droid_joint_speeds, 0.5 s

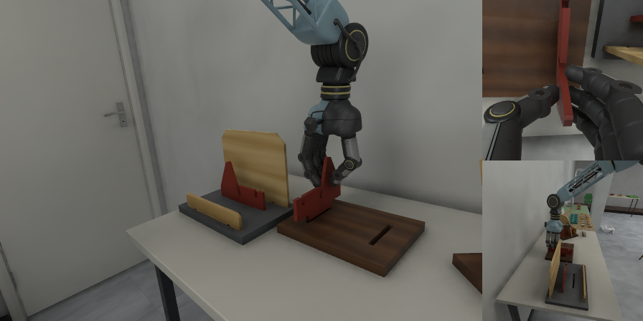R joints 34 64 27 71 -24 53 -103, 843 -238 881, -1 10 -99, -14 98 10, 2, tips 0 -15 175, 30 11 178, 0 11 178, -30 11 178. Torso joints 587. Camera 347 -653 1104, 52 82 -26, 83 -55 -10

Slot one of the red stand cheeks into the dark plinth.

[-0.01, 0.03, -0.01, -0.01, -0.01, -0.02, 0.00, 1.00, 0.000, 0.000, 0.000, 0.000, 0.000, 0.000, 0.000, 0.000, 0.000, 0.000, 0.000, 0.000, 0.000]
